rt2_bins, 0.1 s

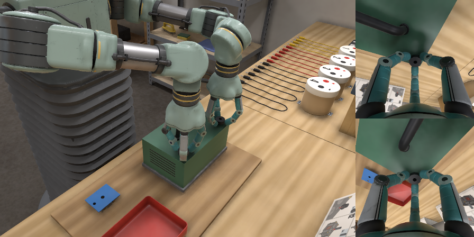R 555 -35 142, 0 0 -100, 99 11 0, 26, tips 0 -21 146, 19 9 147, -17 10 146. L 553 136 141, 0 1 -100, -78 63 0, 25, tips 0 21 147, 17 -9 147, -19 -11 147. Base. Camera 869 -458 632, -50 63 -60, 77 63 2

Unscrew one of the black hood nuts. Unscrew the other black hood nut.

0 128 128 128 128 127 86 196 128 126 128 130 129 128 126 129 128 128 128 128 128 128 85 196 128 130 128 130 127 128 126 127 128 128 128 128
